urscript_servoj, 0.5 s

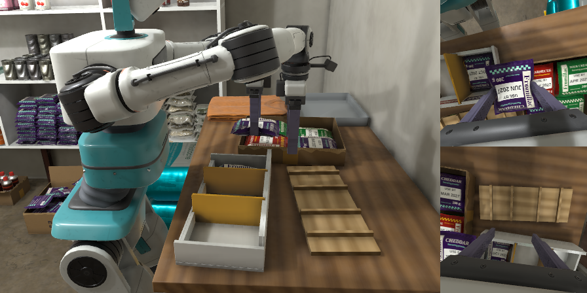R joints 107 10 -100 81 -72 86 76, 470 -1 168, 0 0 -100, -12 -99 0, 102. L joints 82 48 -72 119 91 -103 62, 389 191 140, 0 0 -100, 14 99 0, 97. Torso joints 351. Base. Camera 307 -918 560, -2 91 -40, 100 1 -3
servoj([1.8718, 0.1713, -1.7522, 1.4188, -1.2564, 1.4928, 1.3327]) # right
rq_move(51) # right
servoj([1.4315, 0.8366, -1.2565, 2.0729, 1.5859, -1.8015, 1.0808]) # left
rq_move(62) # left
set_torso([0.351])
set_base([0.000, 0.000, 0.0000])

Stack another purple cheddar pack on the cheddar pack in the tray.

servoj([1.8800, 0.1694, -1.7678, 1.4223, -1.2467, 1.4790, 1.3322]) # right
servoj([1.5209, 0.5335, -1.3850, 2.1433, 1.6237, -1.7259, 1.4680]) # left
rq_move(66) # left
set_torso([0.353])
